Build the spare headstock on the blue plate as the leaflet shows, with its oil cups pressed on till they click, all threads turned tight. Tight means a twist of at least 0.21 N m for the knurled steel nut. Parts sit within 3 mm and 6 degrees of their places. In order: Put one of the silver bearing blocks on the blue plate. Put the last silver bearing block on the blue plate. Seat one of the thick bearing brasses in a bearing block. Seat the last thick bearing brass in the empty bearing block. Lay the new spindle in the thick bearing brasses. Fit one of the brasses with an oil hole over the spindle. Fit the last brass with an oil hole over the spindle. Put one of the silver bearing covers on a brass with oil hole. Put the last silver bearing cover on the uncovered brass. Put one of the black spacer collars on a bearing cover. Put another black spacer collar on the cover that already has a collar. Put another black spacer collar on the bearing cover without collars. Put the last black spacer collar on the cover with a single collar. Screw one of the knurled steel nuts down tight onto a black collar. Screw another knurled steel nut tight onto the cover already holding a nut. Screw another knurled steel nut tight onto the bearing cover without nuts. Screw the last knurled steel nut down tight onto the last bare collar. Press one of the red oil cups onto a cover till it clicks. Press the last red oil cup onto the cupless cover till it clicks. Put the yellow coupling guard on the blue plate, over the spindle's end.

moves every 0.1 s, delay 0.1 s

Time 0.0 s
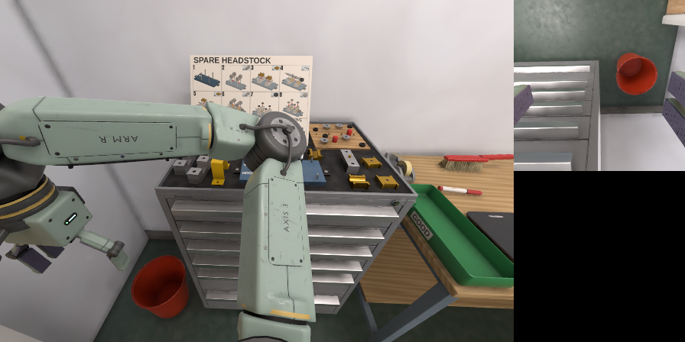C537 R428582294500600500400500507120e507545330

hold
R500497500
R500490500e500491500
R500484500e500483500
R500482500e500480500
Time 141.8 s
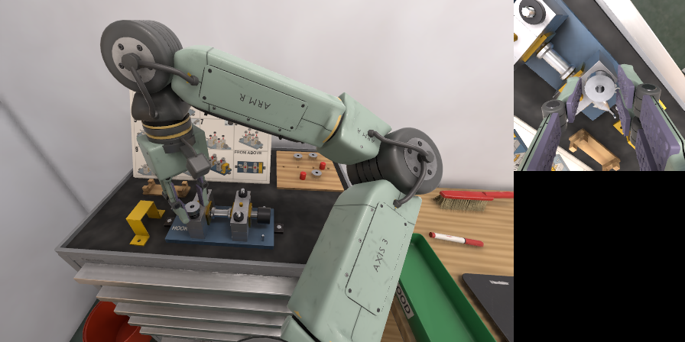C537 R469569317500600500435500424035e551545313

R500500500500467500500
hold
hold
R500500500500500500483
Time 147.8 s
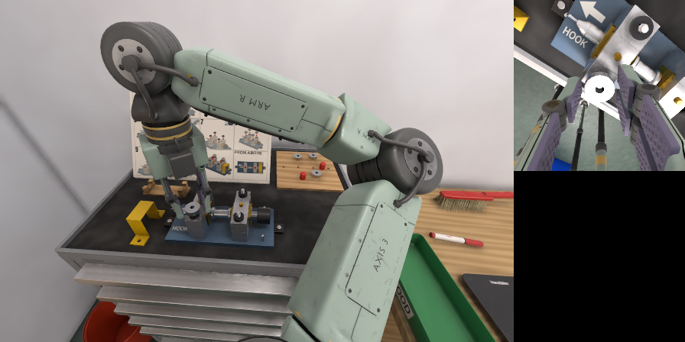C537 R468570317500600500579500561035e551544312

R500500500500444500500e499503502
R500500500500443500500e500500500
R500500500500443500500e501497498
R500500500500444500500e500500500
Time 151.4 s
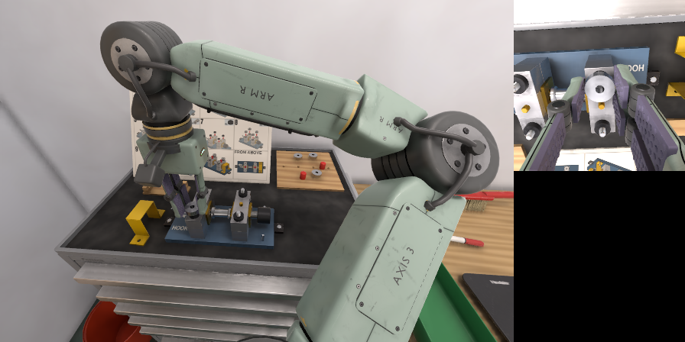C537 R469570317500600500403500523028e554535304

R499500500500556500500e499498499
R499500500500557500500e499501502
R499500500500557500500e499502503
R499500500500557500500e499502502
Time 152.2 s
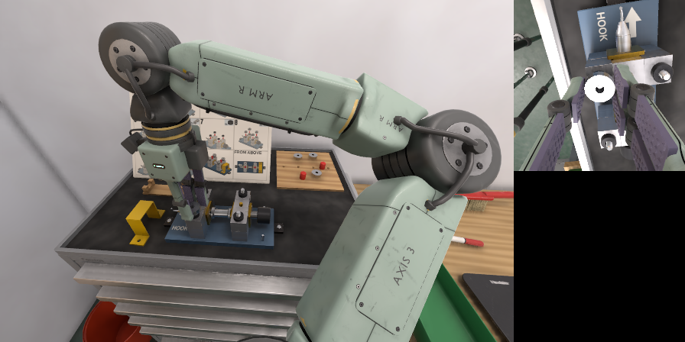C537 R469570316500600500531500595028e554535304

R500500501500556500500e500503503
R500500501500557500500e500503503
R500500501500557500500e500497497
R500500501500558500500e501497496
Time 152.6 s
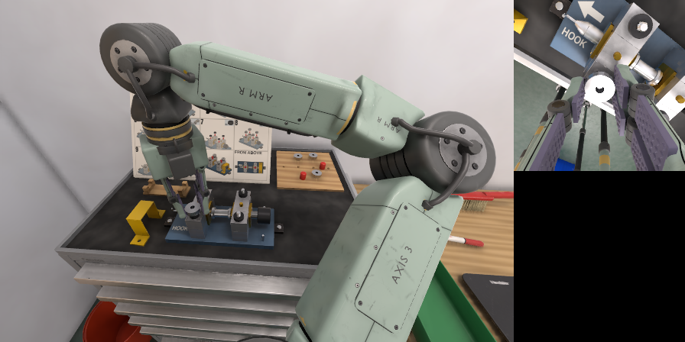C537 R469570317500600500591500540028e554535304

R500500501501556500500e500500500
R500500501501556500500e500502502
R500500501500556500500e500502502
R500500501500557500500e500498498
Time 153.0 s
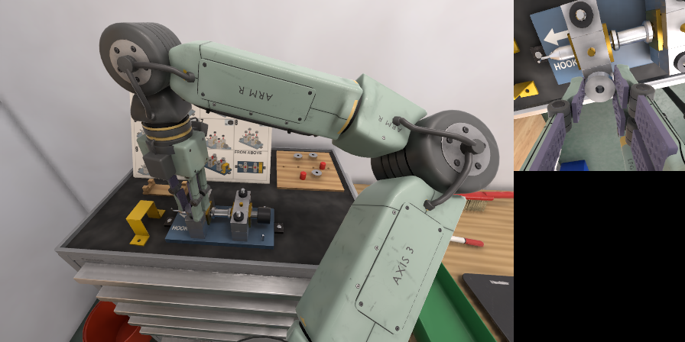C537 R469570317500600500595500469028e554535304

R500500501500557500500e502485486
R500500501500554500500e502486486
R500500500500533500500e501495495
R500500500500512500500
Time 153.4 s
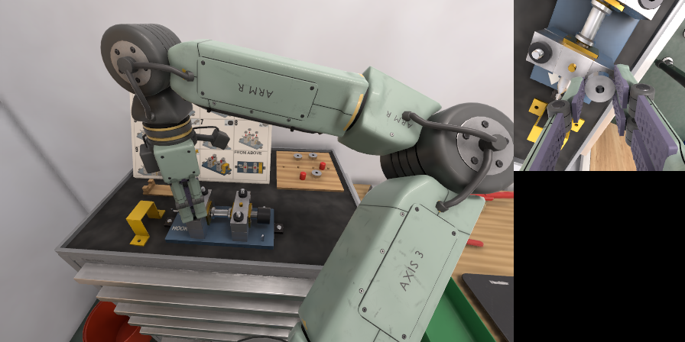C537 R468570317500600500541500409028e555531300

R500500500500502500500
hold
R500500500500500500510
R500500500500500500507
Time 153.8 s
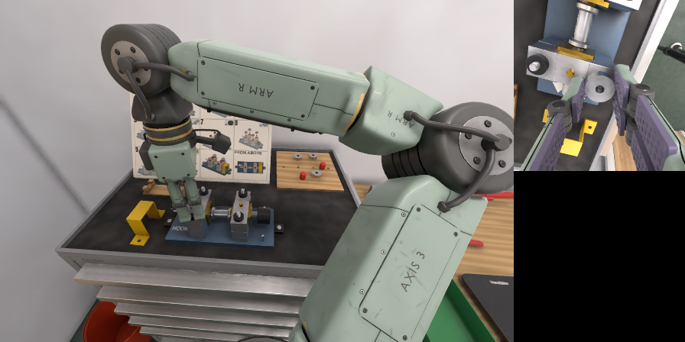C537 R469570317500600500522500402028e555531300

hold
hold
R500500500500496500500
R500500500500479500500
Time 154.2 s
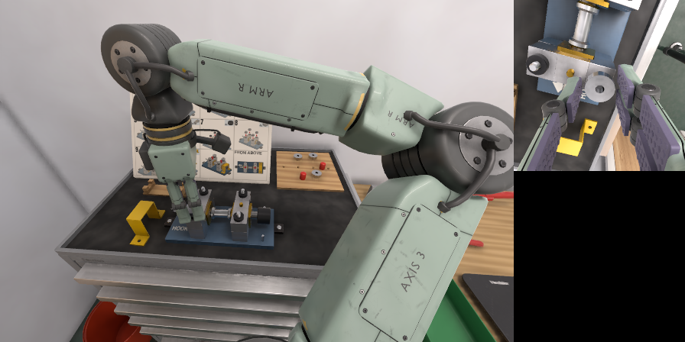C537 R469570317500600500522500402035e555531300

R500500500500460500500e495526525
R500500501500450500500
R500500501500448500500
R500500499500449500500e493517516
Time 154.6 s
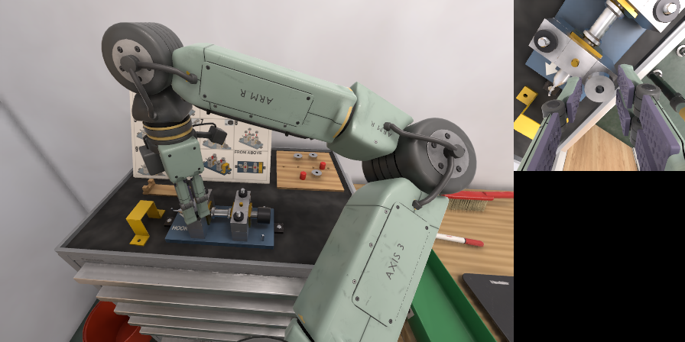C537 R469570317500600500566500425035e553540308

R499500499501449500500e497505505
R500500499501448500500e500497498
R500500500500449499500e500498499
R500500500500448499500e500496498
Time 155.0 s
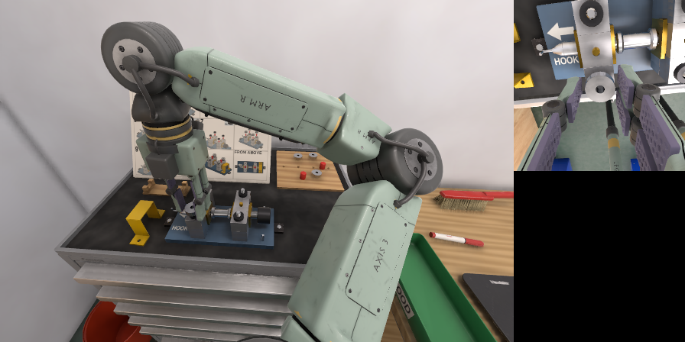C537 R468570317500600500600500491035e552544312

R500501500500448500500e500501501
R500500500500448500500e501501500
R500500500500449500500e500501500
R500500500500449500500e500500500
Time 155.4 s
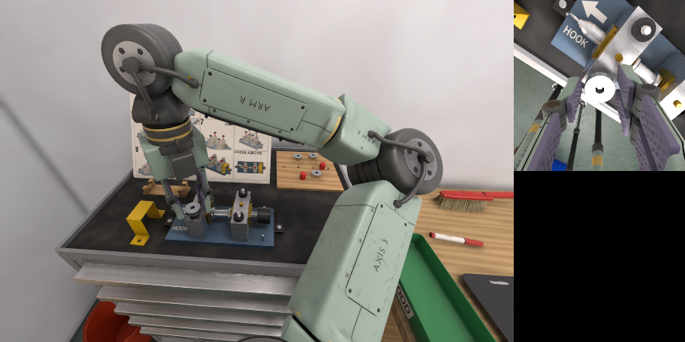C537 R468570317500600500578500563035e551544312

R500500500500448500500e500501501
R500500500500449500500e501499499
R500500500500448500500e500501500
R501500500500449500500e499500500
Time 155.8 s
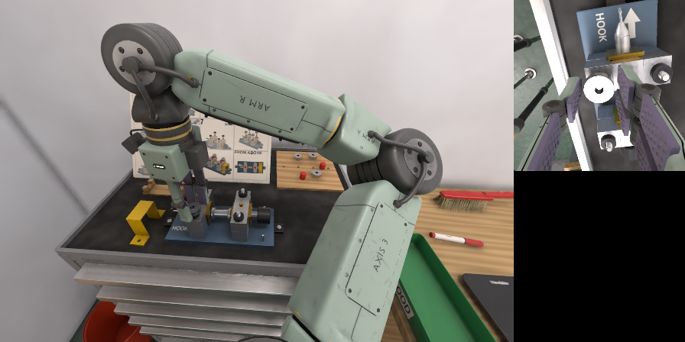C537 R468570317500600500512500599035e552544312

R500500500500453500500e500499499
R500500500500470500500
hold
R500500500
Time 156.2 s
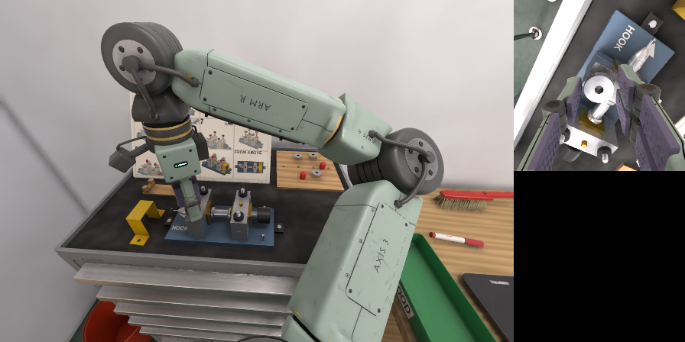C537 R469570317500600500451500587035e552545313

R500500500500500500483
hold
hold
hold
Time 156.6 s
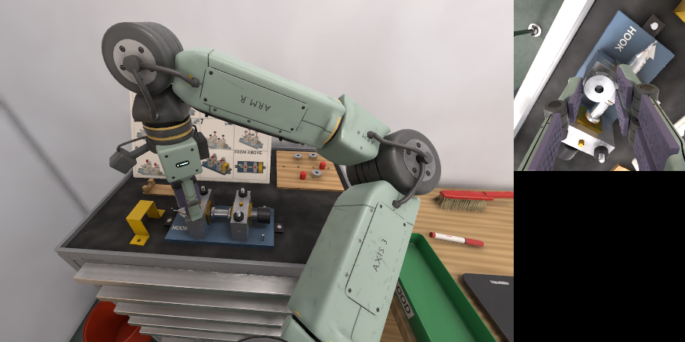C537 R469570317500600500450500586030e551545313

hold
hold
R500500500500504500500
R500500500500521500500e505483486
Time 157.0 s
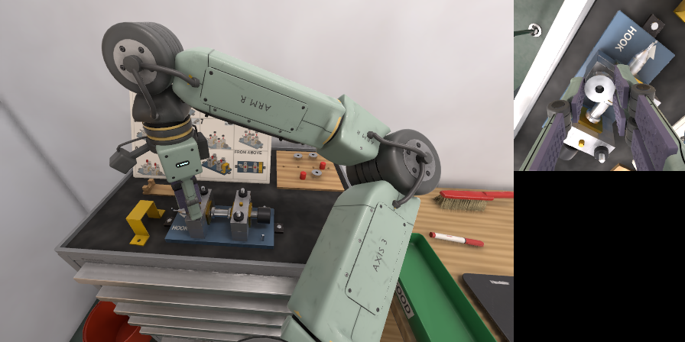C537 R469570317500600500450500586028e551545313

R500500500500540500500
R499500500500550500500e507471474
R499500500500551500500e503482484
R499500500500551500500e500494495
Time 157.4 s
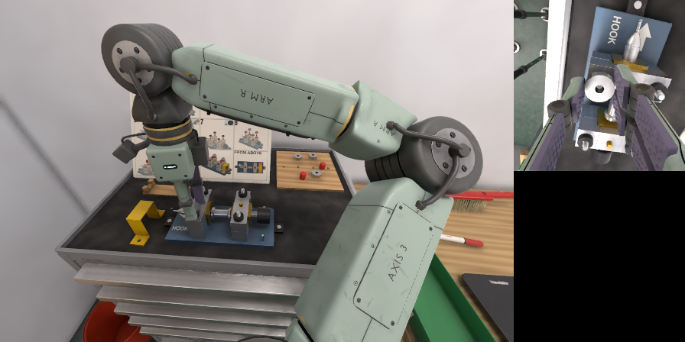C537 R469570317500600500497500600028e554536305

R499500500500552500500e499501501
R499500500500550500500e499501501
R499500500500551500500e499502502
R499500500500552500500e500499499
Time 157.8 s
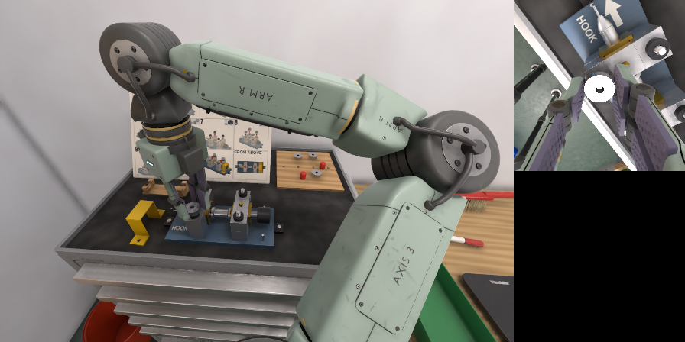C537 R469570316500600500566500575028e554535304

R499500501500551500500e500499500
R499500501500550500500e500499500
R500500501500551500500e500501501
R500500501500552500500e500502502
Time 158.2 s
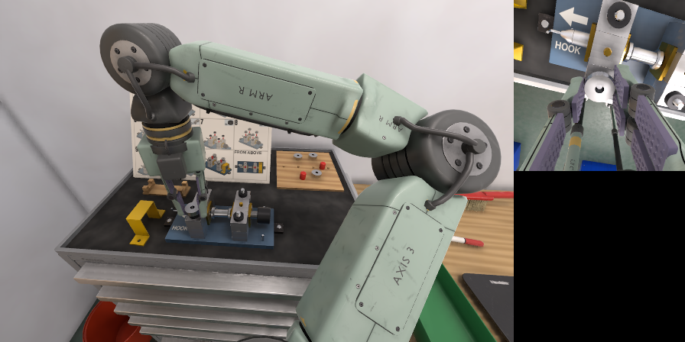C537 R469570317500600500600500510028e554535304

R500500501500552500500e500501501
R500500500500551500500e500501501
R500500500500551500500e500496496
R499500500500543500500
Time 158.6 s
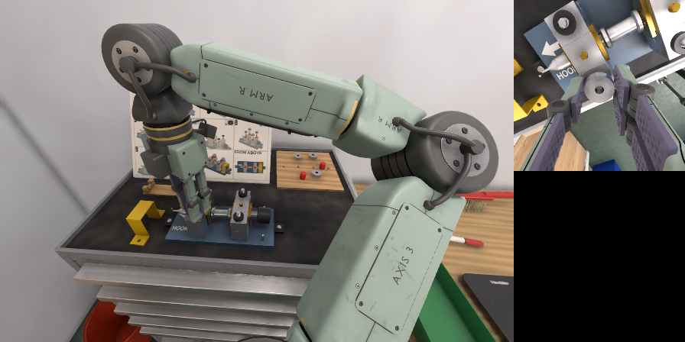C537 R469570317500600500580500440028e554535304

R500500500500531500500e501491491
R500500500500521500500e500500500
R500500500500513500500e499503504
R500500500500507500500
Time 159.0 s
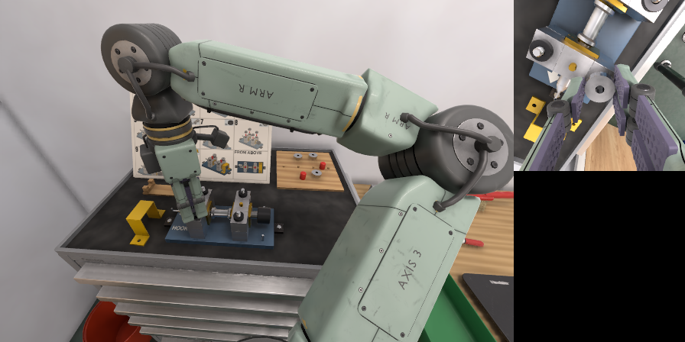C537 R469570317500600500542500409028e555533302

hold
hold
R499500500500503500500
R499500500500506500500
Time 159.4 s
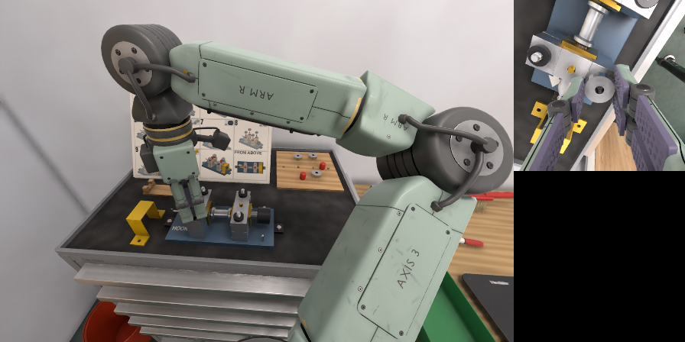C537 R469570317500600500537500407028e555533302

hold
hold
R500500501500502500510
R500500501500501500507
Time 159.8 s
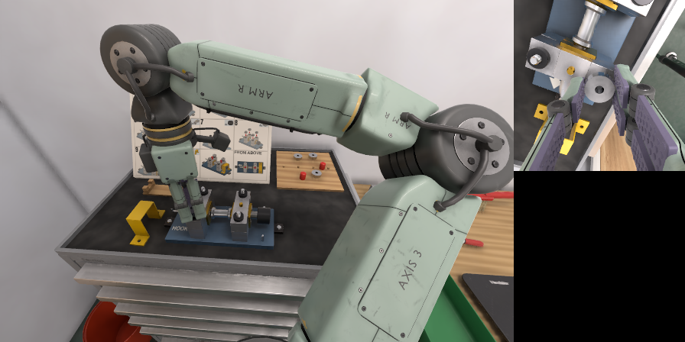C537 R469570317500600500533500406028e554532301

hold
R500500500
R500499500
R500494500
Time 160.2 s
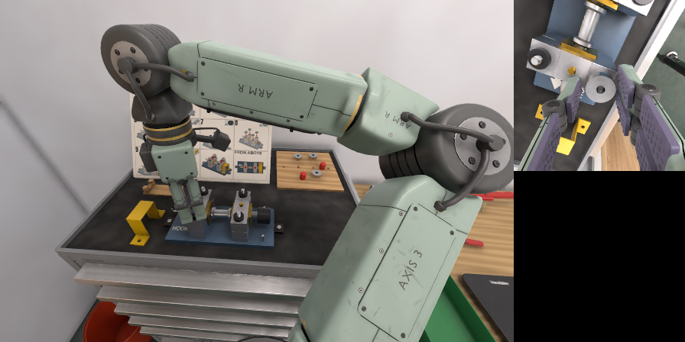C537 R469570317500600500532500405035e554532301

R502488501500499500500
R507484505500494500500
R513483511500488500507
R521490518500480500500e508522510
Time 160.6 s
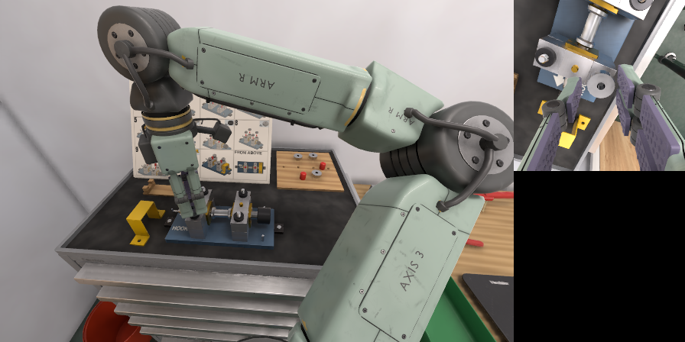C537 R470566318500600500535500406035e554531301

R528498524500474500500e511532514
R532503527500471500500e515528506
R533504528500469500500e517512492
R533504527500469499500e517500482
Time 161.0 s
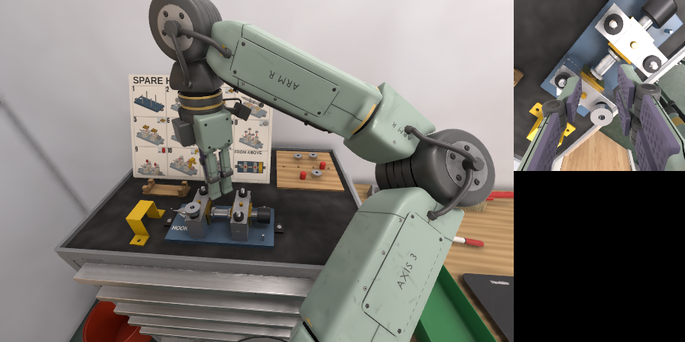C537 R481563327499600500566500425036e559542304

R534505528501468499500e515502484
R534506528501469500500e513502485
R534507528501470500500e511499485
R534507528501469499500e509499487
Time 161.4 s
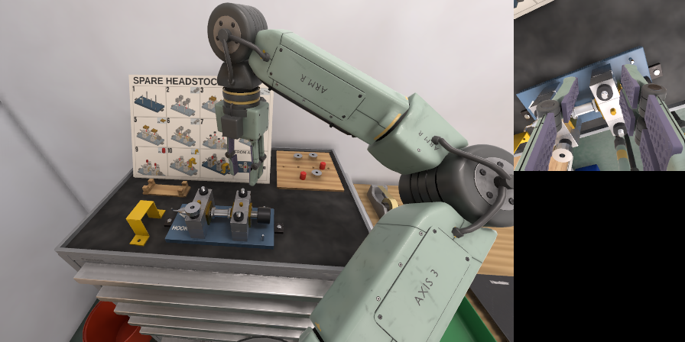C537 R495565339499600499592500462042e566543298

R533508528501469499500e507501491
R534508529500469500500e506501492
R534508528500469500500e505505497
R535508529501468499500e503503498
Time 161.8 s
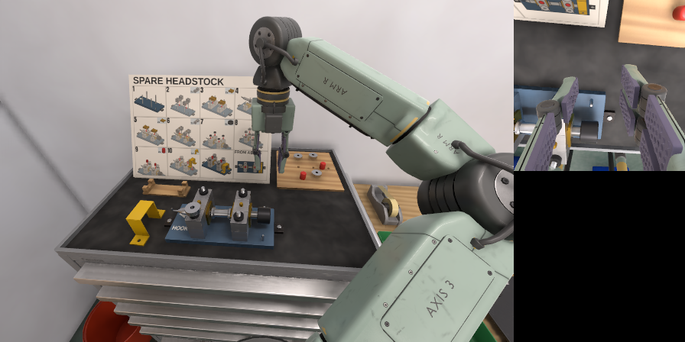C537 R510569351499600499600501506042e569544293

R534508529501468499500e502506501
R532508528501469500500e501504502
R531508529501469500500e499502503
R531508530501469499500e497505508
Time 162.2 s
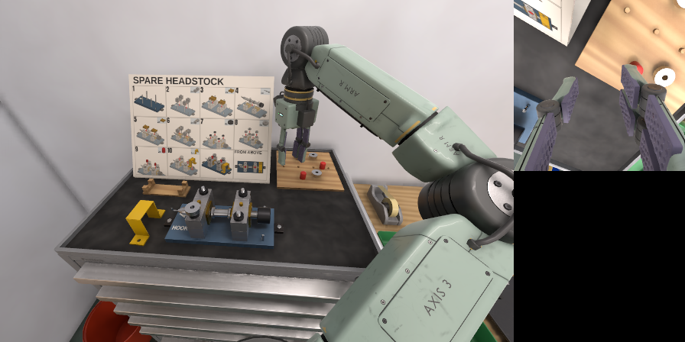C537 R524572363499600499586501551042e570546294

R530508532501469499500e494508514
R527508534501469500500e490500514
R525508536501469500500e487499516
R523507536501470499500
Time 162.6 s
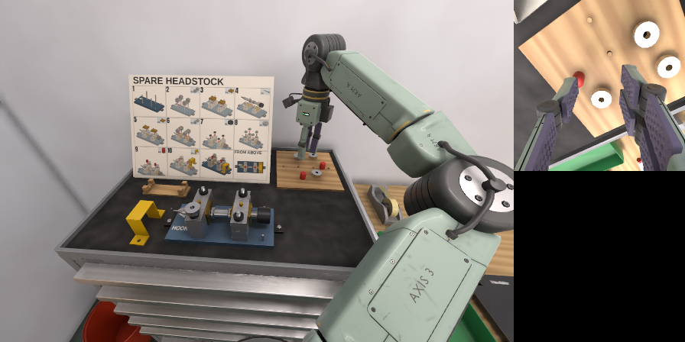C537 R537575377499600499554501584042e567547299

R522508535501472499500
R516510527501478499500
R511511519501485499500
R505510510501492499500
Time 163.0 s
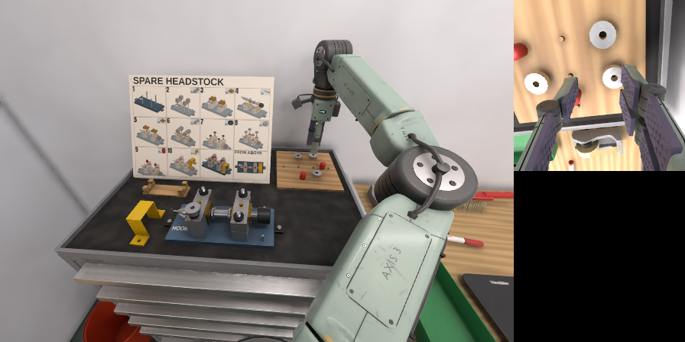C537 R547579391499600499517501598042e560550308

R502508505501496500500
hold
hold
hold
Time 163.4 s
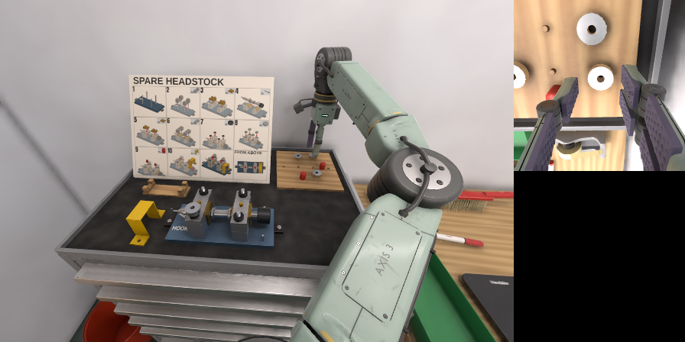C537 R548582393500600500509500600042e560552309

R500500500
R500501500
R500505501
R501509501
R501513501
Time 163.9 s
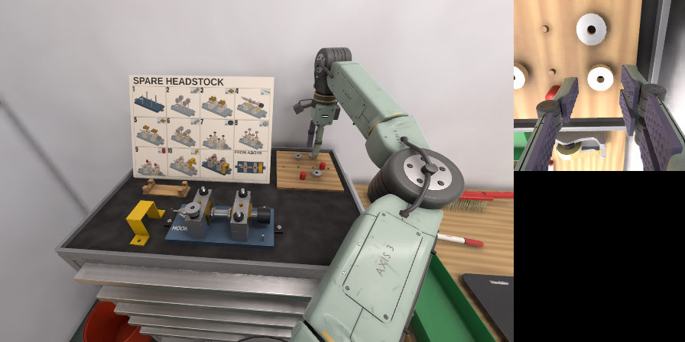C537 R548583394500600500510500600042e560552309

R500514500
R500511500
R501507500
R501504500
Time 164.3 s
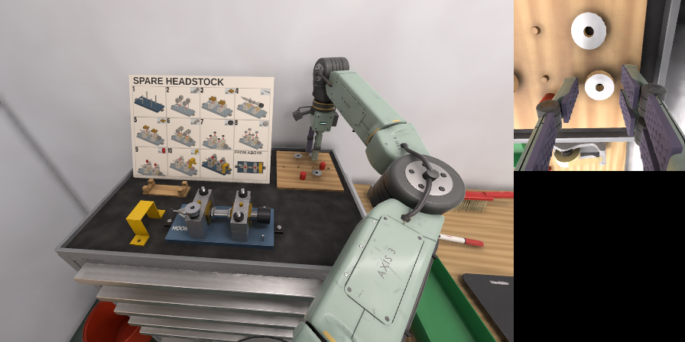C537 R548588394500600500510500600042e562555309

hold
hold
R499500500500500500476
hold
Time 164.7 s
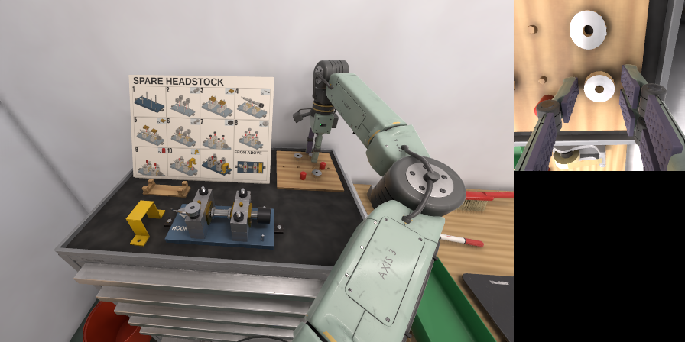C537 R549589394500600500510500600042e562555308

hold
hold
hold
hold
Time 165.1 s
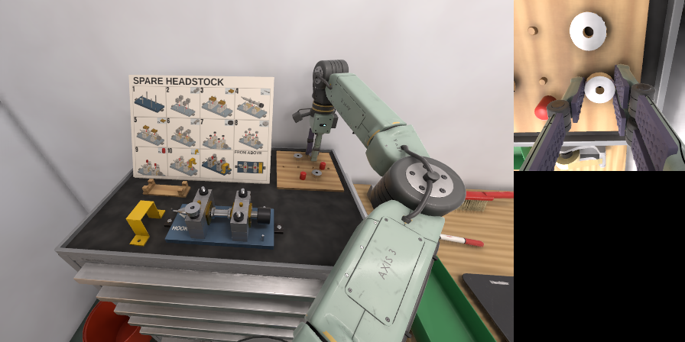C537 R548589394500600500510500600028e562555309

hold
hold
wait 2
R499493499500499500500
R496487496500496500500
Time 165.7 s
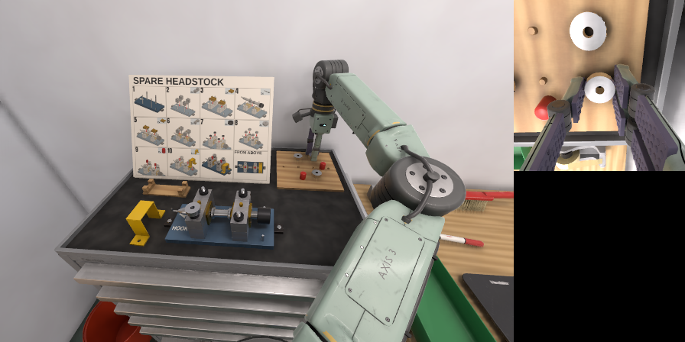C537 R548589394500600500510500600028e562555309

R488481488500487499500
R480480480500479499500
R473479474500472500500
R470480472499469501500e506488486
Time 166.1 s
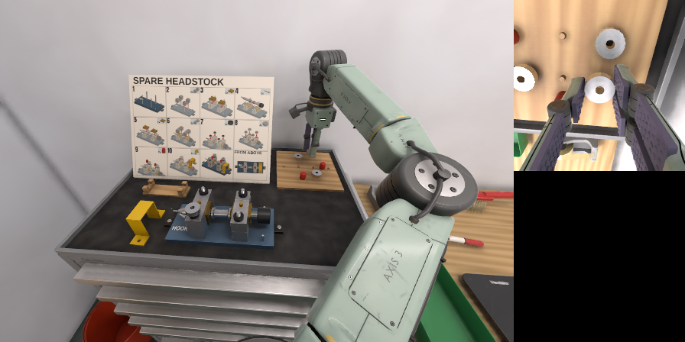C537 R543582389501600501492500600028e563552306

R468482470499468501500e504483485
R468482470499468500500
R468481470499467500500
R468481470499467501500
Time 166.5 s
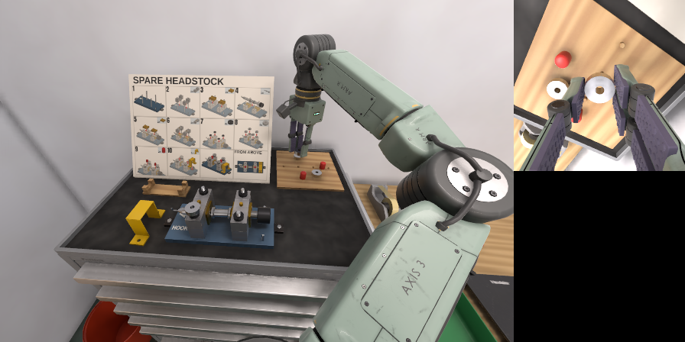C537 R530574377501600501448500586028e566546300

R470483471499469501500
R473485474499471500500
R476489479499476500500
R478493484499480500500e497491498
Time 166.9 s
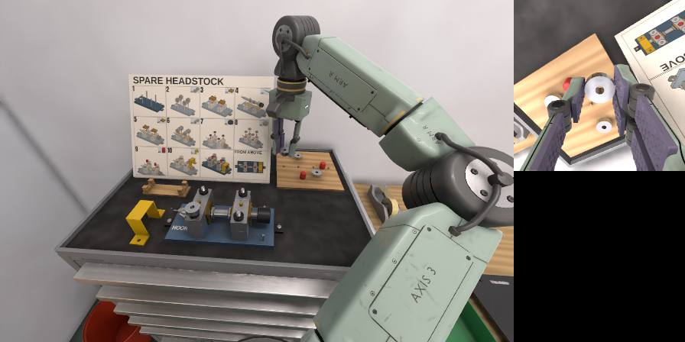C537 R518567365501600501416500554028e566544298

R474495483499477501500e495487497
R469496480499472501500e494493502
R465497478500469500500
R464497477500468500500
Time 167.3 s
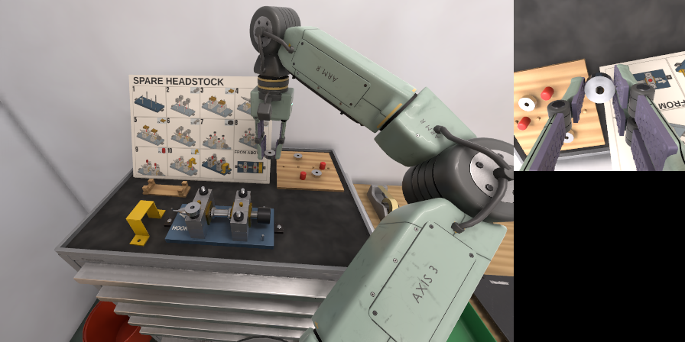C537 R506565357500600500402500521028e564541298

R463497476499467500500
R463497476499467500500
R463497476499467500500
R464497477499468501500
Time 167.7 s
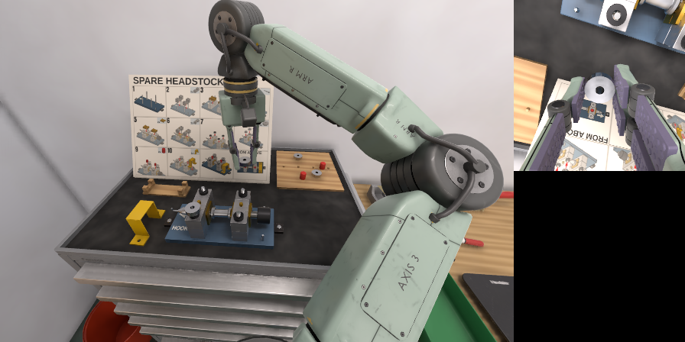C537 R491563347501600501404501472028e559543304

R465497477499469501500e481502518
R467498478500470500500e480500516
R472501482500475500500e483501514
R479505487500481500500
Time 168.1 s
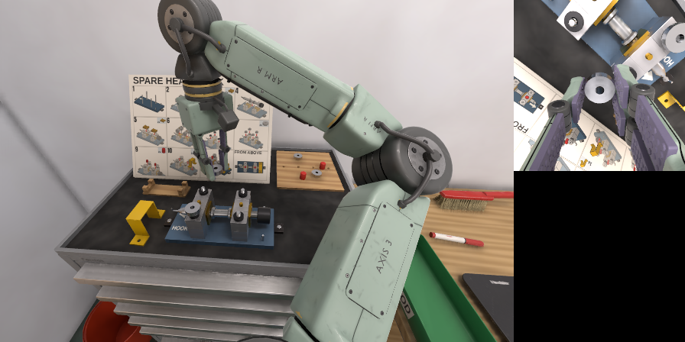C537 R478562338500600500423500436028e552543312

R489507493499490501500
R495507497499496501500
R499504499
hold
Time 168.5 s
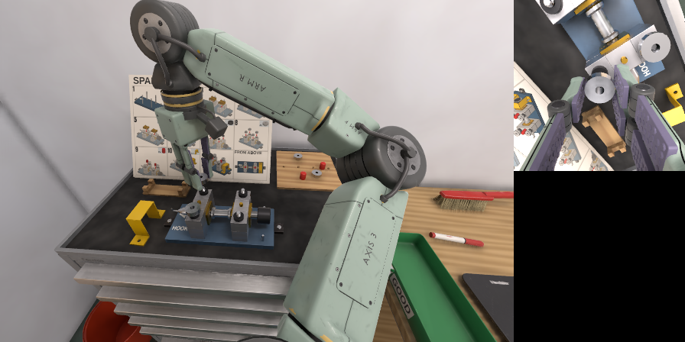C537 R470565333500600500440500420028e548545316

hold
R501503501
R501507501
R500508500
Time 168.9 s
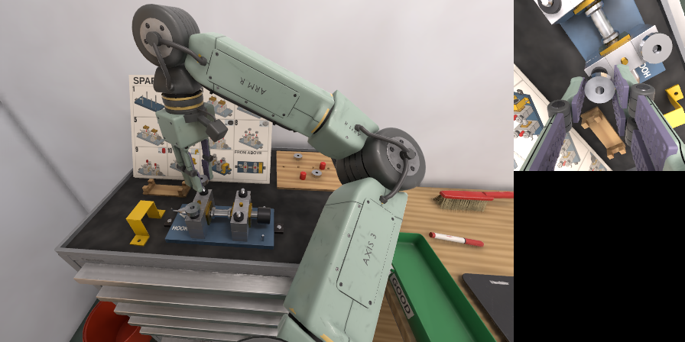C537 R470566333500600500440500420028e548546316

R500508500
R500506500
R500505500500504500500
R500502500501522500500
